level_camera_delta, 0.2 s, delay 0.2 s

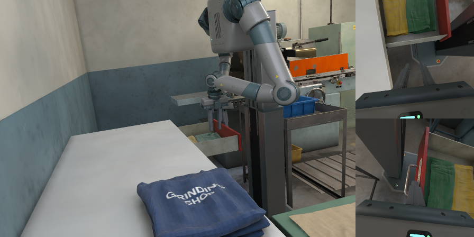R 264 520 1788, -1 86 -51, -96 -15 -23, 0. L 150 404 1410, -4 98 18, 97 0 23, 35. Base. Camera 1287, -3 23 97, 99 11 0

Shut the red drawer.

R459501490499500508500 L501500500 B500500500
